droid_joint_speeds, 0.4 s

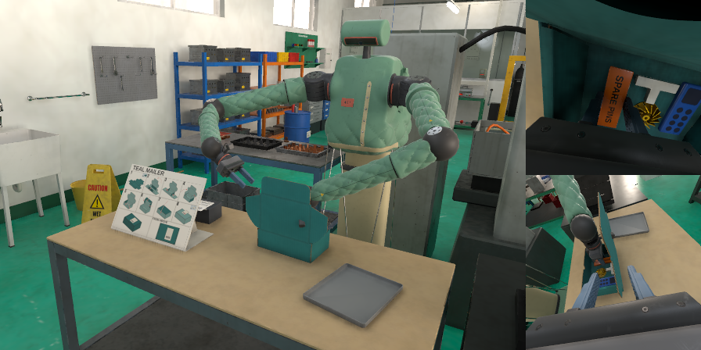R joints 65 59 -79 100 128 -51 -70, 765 -229 267, 1 83 -56, 100 -4 -4, 50. L joints 77 24 -115 96 72 -62 77, 690 5 20, 1 0 -100, -5 -100 -1, 35. Torso joints 854. Base. Camera 2020 574 745, -83 -48 -29, -51 86 2

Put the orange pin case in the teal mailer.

[0.00, 0.00, 0.00, 0.00, 0.00, 0.00, 0.00, 0.55, 0.00, 0.00, 0.00, 0.01, 0.00, 0.00, 0.00, 0.54, 0.000, 0.000, 0.000, 0.000]
